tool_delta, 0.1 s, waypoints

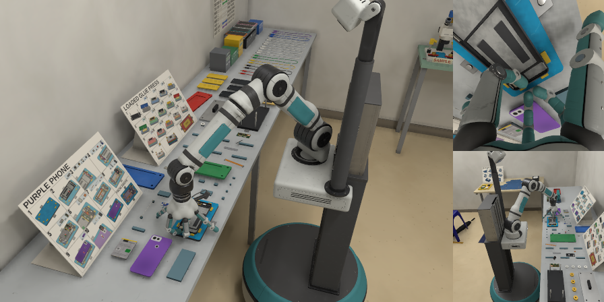R -142 1014 972, -2 100 -5, -32 -5 -94, 16, tips 0 -16 133, 110 -35 132, 9 12 133, -10 13 133, -112 -36 129. Base. Camera 1033, 0 57 82, 100 -1 0

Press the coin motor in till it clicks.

R500499513499500500501t500500500i503499496m500500500r499501500l500500500 B500500500
